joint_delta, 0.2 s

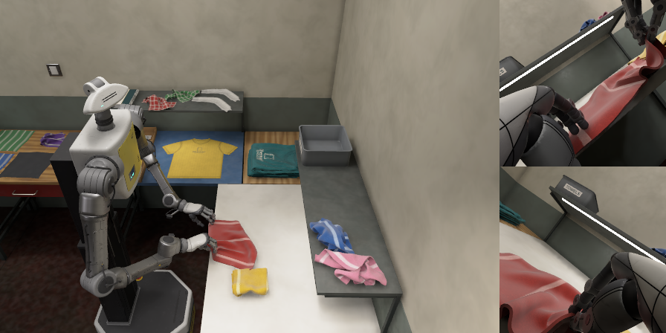R joints -6 28 -54 95 -77 -30 99, 437 -63 66, 53 19 -83, 77 29 56, 0, tips 17 41 135, 26 54 136, 7 57 136, -11 52 132. L joints -10 37 -53 85 -105 -36 138, 383 167 -7, 57 -16 -81, -78 22 -59, 61, tips 12 -13 134, 25 -89 136, 7 -90 135, -11 -90 131. Torso joints 900. Base. Camera 629 -1286 1485, -1 80 -61, 100 1 0

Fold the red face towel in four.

R500500500500501500499500t505536483i494480490m499488494r500500500 L499500504506507507491491t501496500i500504500m500505500r500504500 B500500500
